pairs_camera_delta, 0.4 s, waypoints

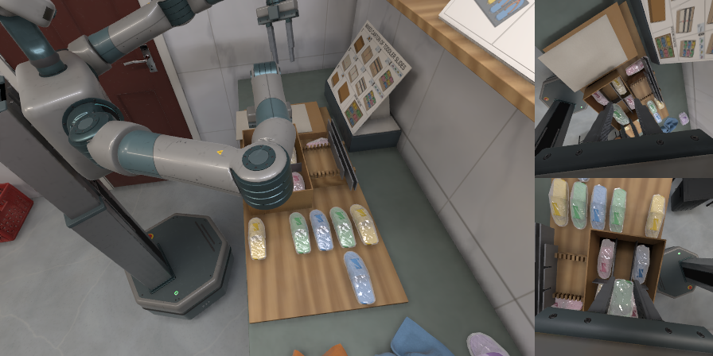R 19 -90 884, 9 69 72, -99 13 0, 42. L 58 -415 923, 18 88 45, 92 1 -39, 48. Base. Camera 1631, -8 -64 -76

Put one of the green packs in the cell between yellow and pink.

R: position x=+0 y=-31 z=+64 rotation rx=-0.5 ry=+0.1 rz=+0.0 grip=-5 | L: position x=+0 y=+0 z=+0 | base forward=+0 left=+0 turn_left=+0.0
